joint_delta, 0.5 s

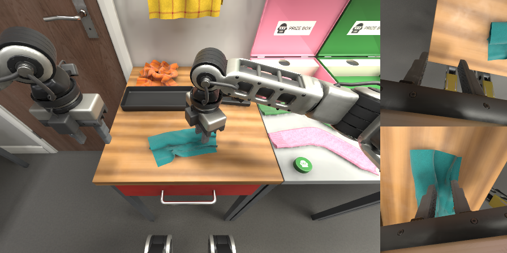R joints 67 21 -76 104 -111 99 142, 390 -34 859, 1 0 -100, -90 -44 -1, 26. L joints 83 64 -85 128 -94 91 64, 342 231 913, 0 0 -100, 0 -100 0, 52. Torso joints 382. Base. Head 0 52. Camera 115 0 1248, 62 0 -79, 0 -100 0

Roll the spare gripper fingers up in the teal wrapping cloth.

R466527515531479507679500
